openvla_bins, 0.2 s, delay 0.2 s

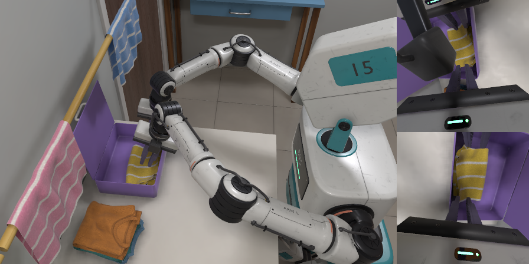R -154 28 1300, -18 68 72, -98 -21 -5, 20. L -164 91 1170, -33 55 77, 93 32 17, 14. Base. Camera 1054, 0 -67 -74

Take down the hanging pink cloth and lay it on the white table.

131 114 110 127 116 136 41 128 128 128 128 128 128 28 128 128 128
